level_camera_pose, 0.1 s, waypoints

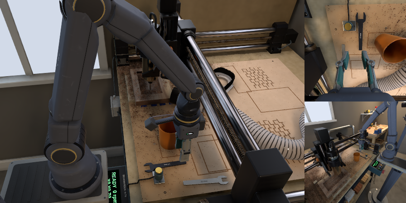R 88 589 468, -1 100 -1, -18 0 98, 36. Camera 681, 0 65 76, 100 -1 0
R522647367499600499482500598036

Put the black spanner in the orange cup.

R522657371500600500482500598036
